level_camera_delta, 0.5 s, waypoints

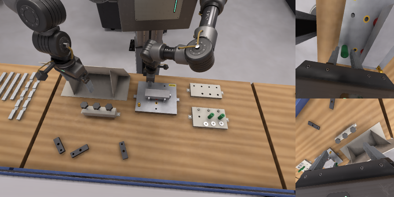R -263 524 353, 0 100 0, -88 0 47, 110. L 41 799 557, 0 100 0, -7 0 -100, 34. Base. Camera 857, 3 88 48, 100 -3 0

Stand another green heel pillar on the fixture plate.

R500500500 L503467499500500500504 B500500500
